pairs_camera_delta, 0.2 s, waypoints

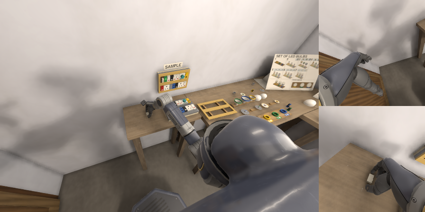R -84 53 758, -28 75 60, -34 -66 67, 26, tips 13 19 125, 15 75 125, 6 44 74, -10 40 66, -22 39 59. L -468 172 212, 0 71 70, 57 58 -59, 96, tips 15 12 123, 21 -106 124, 4 -106 125, -13 -107 122, -28 -104 102. Base. Head -35 45. Camera 586, 0 -71 -70

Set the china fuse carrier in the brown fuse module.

R: position x=-1 y=-2 z=-1 rotation rx=+3.1 ry=+5.0 rz=-5.0 grip=-2 thumb thumb_x=+1 thumb_y=+2 thumb_z=+0 index index_x=+0 index_y=+0 index_z=+0 middle middle_x=+0 middle_y=+0 middle_z=+0 ring ring_x=+0 ring_y=+0 ring_z=+0 little little_x=+0 little_y=+0 little_z=+0 | L: position x=+0 y=+0 z=+0 | base forward=+0 left=+0 turn_left=+0.0
